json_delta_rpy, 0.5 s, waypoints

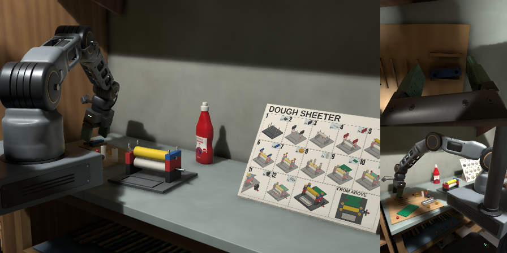R 549 390 43, -4 34 -94, 99 12 0, 77. Base. Camera -605 -1067 483, 74 64 -22, 66 -75 0

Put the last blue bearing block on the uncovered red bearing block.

{"arm": {"position": {"x": 0.2, "y": 0.3, "z": -12.9}, "rotation": {"roll": -0.4, "pitch": -0.3, "yaw": -0.1}, "grip": 0.54}, "base": {"forward": 0.1, "left": 0.0, "turn_left": 0.0}}
